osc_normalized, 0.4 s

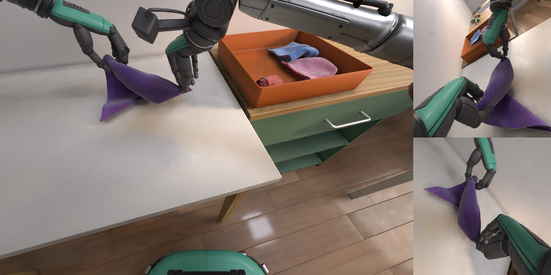R 583 59 859, 3 1 -100, 79 61 3, 0, tips 15 39 124, 17 56 125, 4 52 126, -13 48 122, -27 50 109. L 630 243 886, 0 -1 -100, -52 86 0, 18, tips 15 -29 124, 21 -63 126, 4 -62 125, -13 -58 121, -28 -59 109. Base. Head 0 32. Camera 245 0 1087, 59 0 -80, 0 -100 0

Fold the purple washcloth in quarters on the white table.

[0.000, 0.000, 0.000, 0.000, 0.000, 0.000, 1.00, 0.000, 0.000, 0.000, 0.000, 0.000, 0.000, 0.000, 0.000, 0.000, 0.000, 0.000, 0.000, 0.000, 0.000, 0.000, -0.046, -0.012, -0.027, -0.012, -0.014, 0.331, 0.65, 0.000, 0.000, 0.000, 0.000, 0.000, 0.000, 0.000, 0.000, 0.000, 0.000, 0.000, 0.000, 0.000, 0.000, 0.000, 0.000, 0.000, 0.000, 0.000, 0.000]
